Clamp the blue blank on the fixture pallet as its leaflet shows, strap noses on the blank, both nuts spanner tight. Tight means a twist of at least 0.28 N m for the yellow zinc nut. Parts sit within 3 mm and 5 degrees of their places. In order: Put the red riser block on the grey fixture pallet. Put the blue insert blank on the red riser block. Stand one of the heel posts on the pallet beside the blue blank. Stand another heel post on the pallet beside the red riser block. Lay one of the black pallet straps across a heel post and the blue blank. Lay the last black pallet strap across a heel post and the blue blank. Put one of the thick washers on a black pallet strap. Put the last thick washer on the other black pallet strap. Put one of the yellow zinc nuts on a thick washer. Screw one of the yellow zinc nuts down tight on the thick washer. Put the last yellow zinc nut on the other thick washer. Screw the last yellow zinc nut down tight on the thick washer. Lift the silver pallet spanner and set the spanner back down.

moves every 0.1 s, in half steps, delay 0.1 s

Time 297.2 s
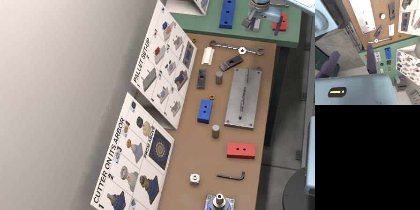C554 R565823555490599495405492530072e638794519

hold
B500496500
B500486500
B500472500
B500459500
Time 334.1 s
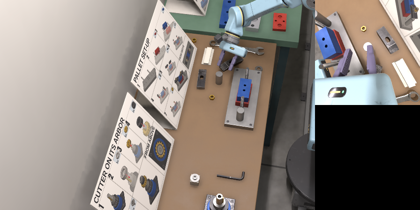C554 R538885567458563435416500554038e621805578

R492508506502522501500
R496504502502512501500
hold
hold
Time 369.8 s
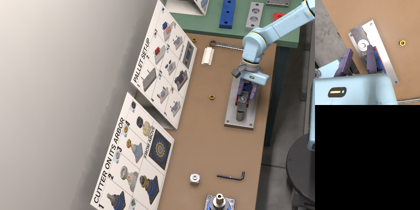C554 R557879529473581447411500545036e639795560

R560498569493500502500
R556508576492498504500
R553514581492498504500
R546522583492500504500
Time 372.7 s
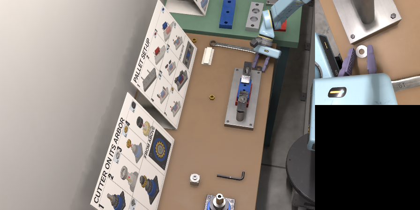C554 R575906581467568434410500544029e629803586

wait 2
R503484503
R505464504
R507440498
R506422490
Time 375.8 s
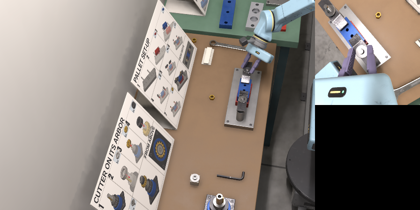C554 R561882561451568445426500567029e645794568

R500506500
hold
hold
R500502500501500498515
R500502500501500498507
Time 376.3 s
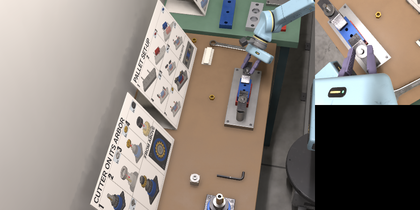C554 R561883561451568445426500567029e644795568

R499500502
R497496503
R499486504
R498474512
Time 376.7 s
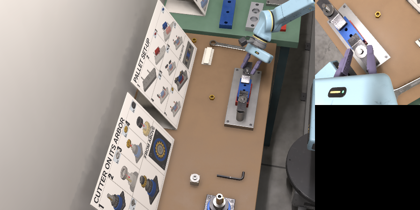C554 R561882561451568446426500567036e644795568

R490474536503504497500
R477482564506510492492
R466492584513516487500
R461502593517520483500
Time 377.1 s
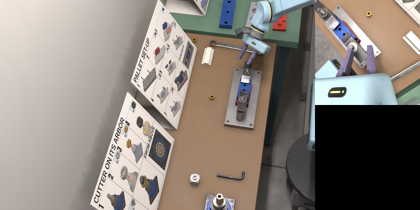C554 R557878571451572451429501571029e645795569

R457510597518524479500
R456516596518526479500
R454520592516528477500
R451522592516528474500
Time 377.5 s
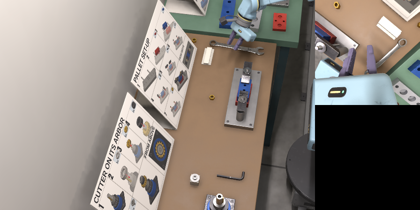C554 R548880592456585469443501582028e635798573

R448526590516528474500
R449528585515528473500
R446532583514528470500
R441534576513528469500
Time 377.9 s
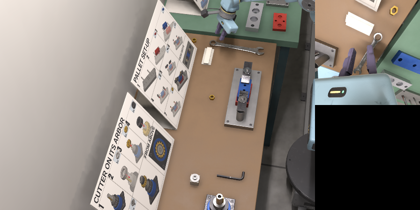C554 R537886612471595487462501593028e618806577

R439536564510528472500
R441536552509526474500
R439538535505522475500
R438538518504520480500
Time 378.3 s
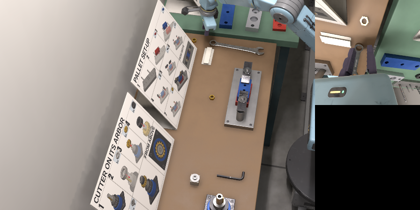C554 R524893625491600498482500598028e597823581

R451528503503514487500
R467520493501506493500
R484510492500502497500
R494504495
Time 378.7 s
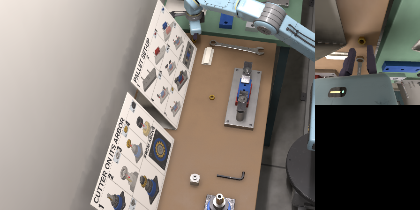C554 R514899626500600499491501600028e584840584

R498500499
hold
hold
R500506500
R500516500
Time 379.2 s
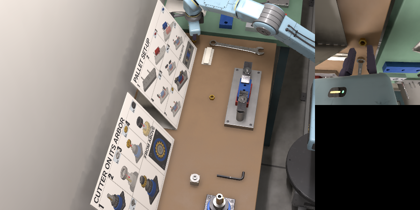C554 R514900626500600499491501600028e584840584

R503526500
R503530500
R501528498
R500522497502500501471
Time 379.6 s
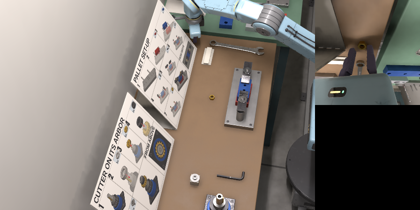C554 R514905626500600499491501600028e583841584

R500512497
R501504496
hold
R500500497
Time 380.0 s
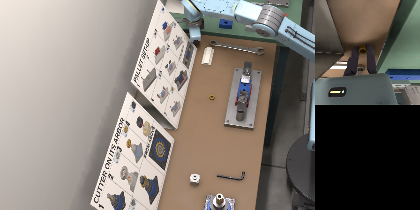C554 R514908625499600500491500600019e583841583

hold
hold
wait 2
R506492505
R517480511
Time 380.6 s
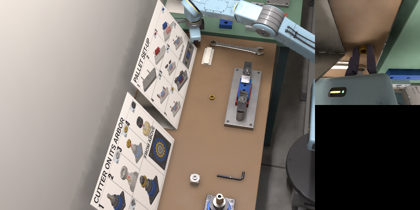C554 R514908625499600500491500600018e583841582

R543468518
R566462518498490499500
R574456505498456499500
R573456488498422499500
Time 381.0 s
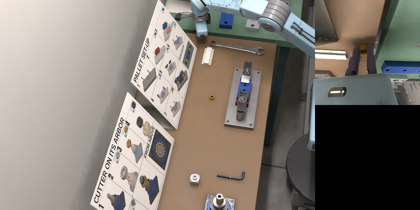C554 R523901628499600500488500599018e589832582

R563460475498404499500
R554466467498400499500
R544472464501400498500
R541474461501398498500
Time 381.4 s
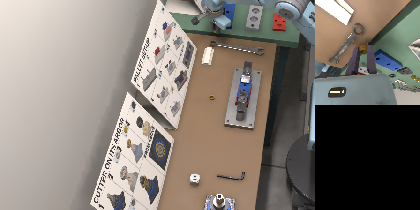C554 R537893623499600499429500570018e603817581

R536476460498398499500
R532476459498398499500
R530478458498400499500
R530480455500400500500
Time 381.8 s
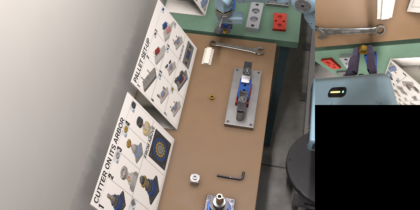C554 R545887615500600499400500500018e614809580

R528480458500400500500e544476498
R524482455500400500500e540480499
R524482455500400500500
R523482454500402500500
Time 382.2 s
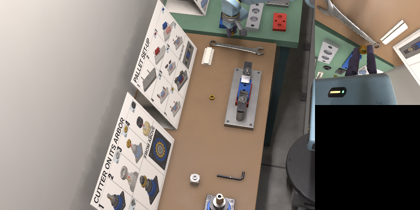C554 R551883605500600499429499429018e624803579

R523484454498400499500
R520486454498400499500
R520486454500400500500
R520488451500402500500
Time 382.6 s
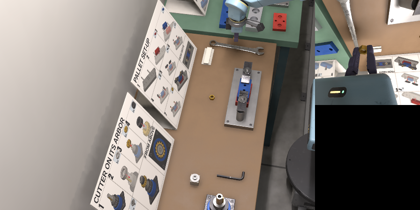C554 R556879595500600499498499400018e631800577

R519488453500402500500
R517488452498398499500
R517490452498398499500
R517492452499400502500
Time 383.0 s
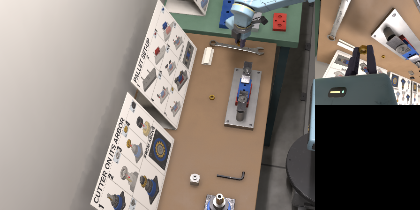C554 R561876584501600500568500427018e637797574

R515492450499400502500
R514494452498400499500
R513498451498398499500
R511502452498402499500
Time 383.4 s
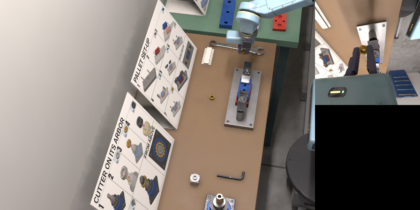C554 R564875573500600500600500495018e641796571

R509504455500410500500
R507508461500420500500
R506510471498440499500
R503510481498462499500
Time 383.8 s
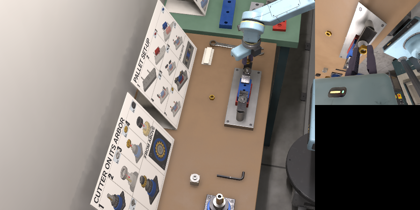C554 R566876563500600501580499559018e642795569

R499506492500482500500
hold
R500500500
hold
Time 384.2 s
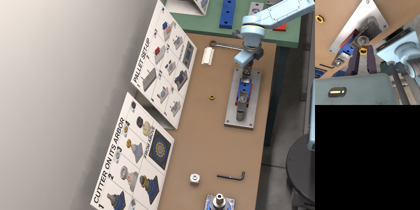C554 R567877561501600501568499573018e642795569

hold
R500502500
R499506502
R499508502499500502500
R499508502
R500506500
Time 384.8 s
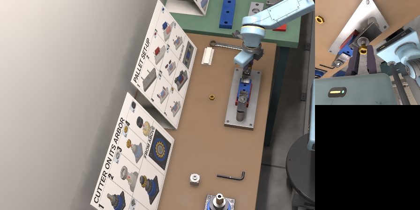C554 R566878561500600500569500573018e641795569

R497508500
R498508499
R500508500
R500508500
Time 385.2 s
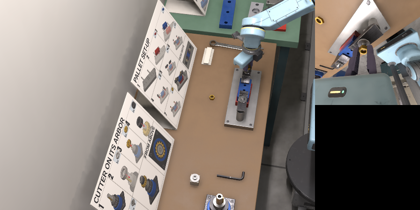C554 R566880561500600500569500573018e641796570

R500508500
R500506500
hold
hold
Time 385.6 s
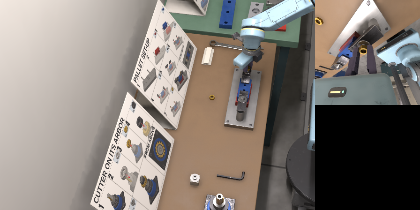C554 R566881561500600500569500573018e640796570

R503504497500522500500
R504504495500550500500
R505504494500574500500
R504504493500592500500
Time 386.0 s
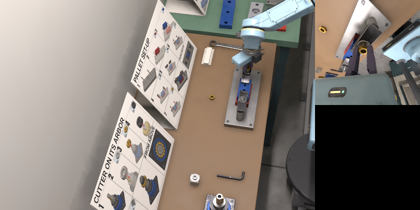C554 R566881561500600500585500553018e640796569

R502504491500598500500
R502504491500598500500
R499504492500598500500
R496504492500600500500
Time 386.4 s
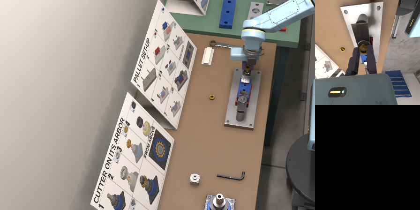C554 R567881559500600499598500483018e641795567

R496504492500600500500
R495504493501600498500
R494504495501600498500
R493504496500600500500
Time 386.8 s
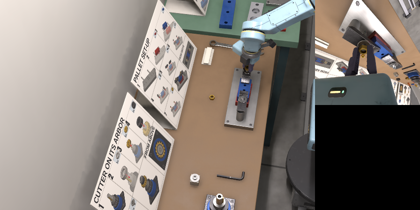C554 R566881557500600500560500420018e640795565

R491502498500598500500
R492502501500598500500
R492502501500600500500
R492502504501602498500
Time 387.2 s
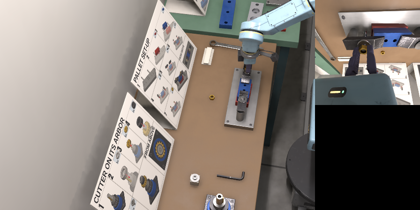C554 R564881557500600499489499401018e639796564

R493502505500602500500
R492502506500602500500
R494502508501604498500
R495502509500604500500
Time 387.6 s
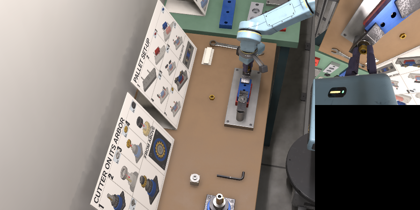C554 R563881558500600500423500437018e637796562

R498502509500604500500
R499502510500604500500
R502502510500602500500
R502502510501604498500
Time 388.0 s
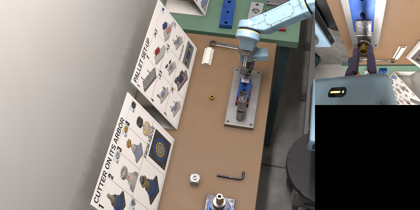C554 R562881559500600500400500509018e637796561

R505502509500606500500
R506502508500606500500
R508502506498604499500
R509502505500600500500e504498501
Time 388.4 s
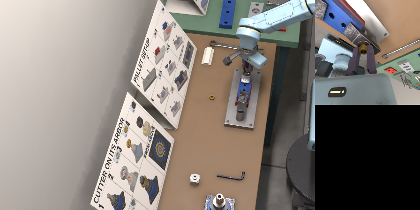C554 R563881561500600500437500578018e637796559

R509502505501598498500
R509502502498582499500
R507502501500562500500
R504502501501538498500
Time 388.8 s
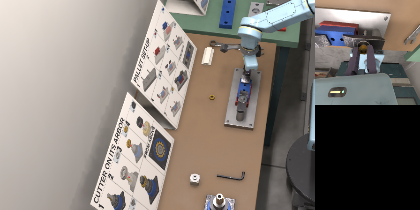C554 R564881562500600499498501600018e639795559

hold
R502502501500502500500
hold
R502502501500498500515
R499500504500478500511
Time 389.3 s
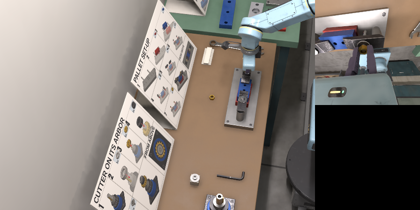C554 R565881562500600499509501600018e639795559

R496498507502454501500
R493496505502428501500
R490498499500410500500
R488500495500402500500
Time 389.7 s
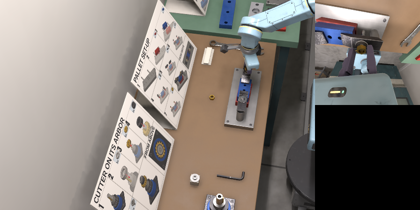C554 R564881563499600500476500597029e639795559

R491500492500398500500
R492500491500398500500
R493502489501396498500
R495502488501396498500
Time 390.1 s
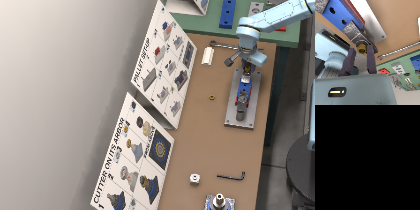C554 R562881561499600500416500554029e637796560

R497500487500396500500
R499498489500394500500
R503500490500396500500
R505500488500396500500
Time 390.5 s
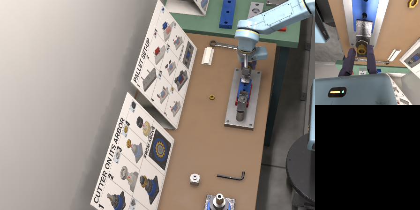C554 R561881559500600500403500477029e636796561

R508500491500398500500
R511500491500396500500
R511500493500398500500
R511500496500400500500
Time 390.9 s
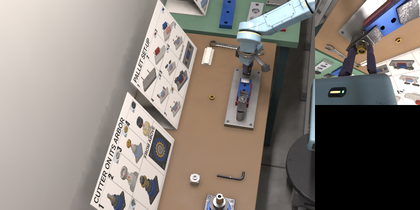C554 R563881556500600499448499415029e637796563

R511500499500402500500
R513500500502400501500
R512500502502402501500
R512500505500404500500e508498512
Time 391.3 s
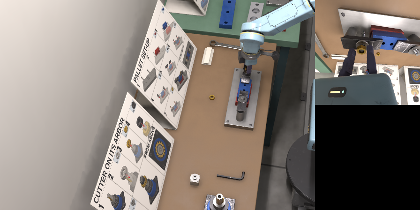C554 R565881556499600500522500402029e640795563

R509500508500406500500
R508500509500406500500
R506500508500404500500
R504502511500404500500
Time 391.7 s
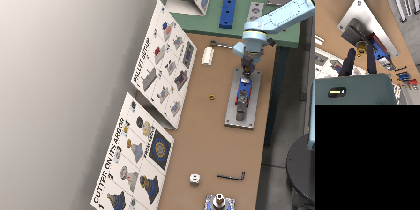C554 R568881557499600500581500442029e642795565

R502500510500406500500
R501500511500406500500
R497500510500420500500
R493500505500438500471
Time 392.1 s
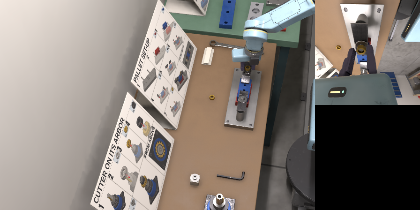C554 R568881560499600500599501511029e642795567

R493500499500480500500
R497500497500528500500
R500500494500566500500
R501500493500590500500
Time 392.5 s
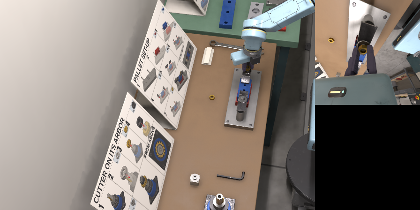C554 R567881560499600500596501527019e641795568

R501500493500598500500
R498500493500600500500
R498500493500600500500
R497500495500600500500
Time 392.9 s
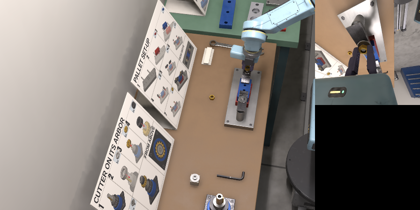C554 R567881558499600500590500457018e641795566

R495500496500600500500
R495500496500600500500
R494500498500598500500
R493500499500600500500
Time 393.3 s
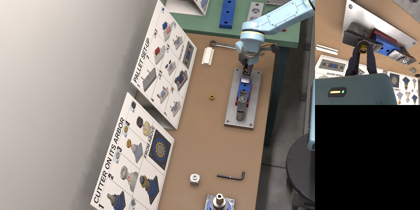C554 R565881557499600500536500407018e640795564

R494500500500600500500
R493500502500600500500
R495500503500600500500
R496500505500604500500
